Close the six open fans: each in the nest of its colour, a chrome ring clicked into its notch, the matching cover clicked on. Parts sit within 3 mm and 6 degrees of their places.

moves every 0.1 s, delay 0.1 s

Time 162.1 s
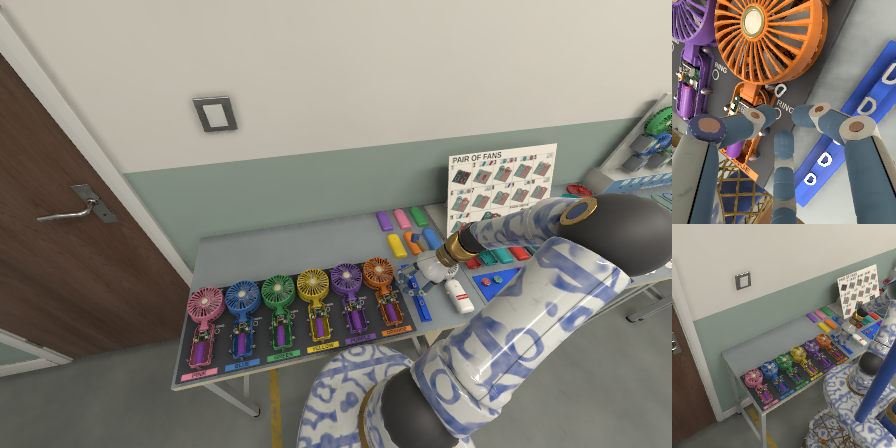C547 R548673349445584498584555503017t500484647i514509646m486508646e579558293

Re470497528
Re476500524
hold
hold
hold
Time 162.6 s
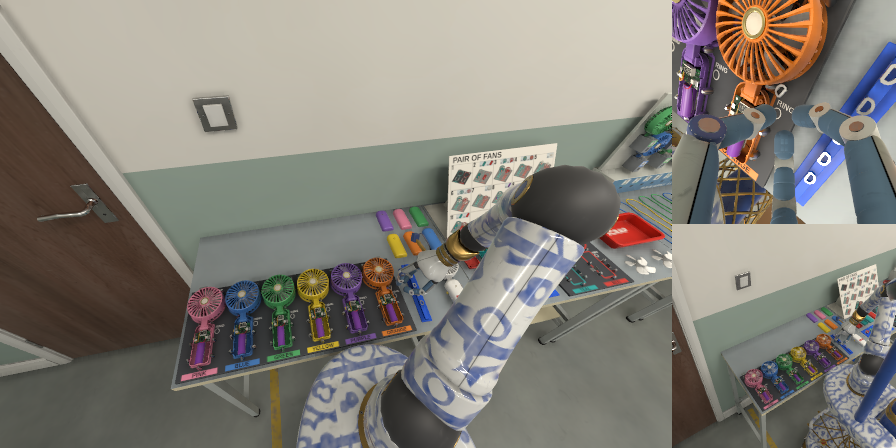C547 R548673349445584498584555503017t500484647i514509646m486508646e566554301

R500501499501500500500
hold
R499500500501497495500
R497500501501494489500
R495501500501493487500
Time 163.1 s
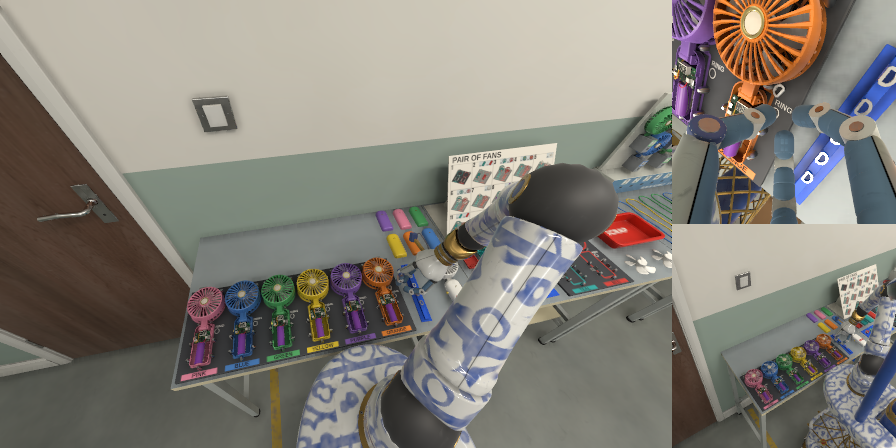C547 R548673349450586497586550506017t500484647i514509646m486508646e565553300

R496501500501492486500
R497501500502492485500
R496501501502492485500
R496501500502492486500
R497501501502492485500
